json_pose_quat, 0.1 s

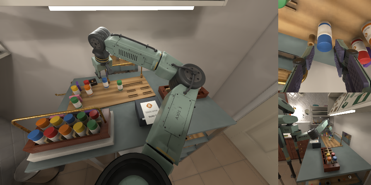R 750 142 100, 35 24 -91, -56 83 0, 39. Base. Head -8 43. Camera 238 -11 420, 72 -10 -68, -13 -99 0
{"arm": {"position": [0.750, 0.142, 0.100], "rotation": [0.207, -0.285, 0.934, 0.064], "gripper": 0.039}, "base": [0.000, 0.000, 0.000], "head": [-0.134, 0.752]}

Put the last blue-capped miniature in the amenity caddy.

{"arm": {"position": [0.750, 0.142, 0.087], "gripper": 0.024}}
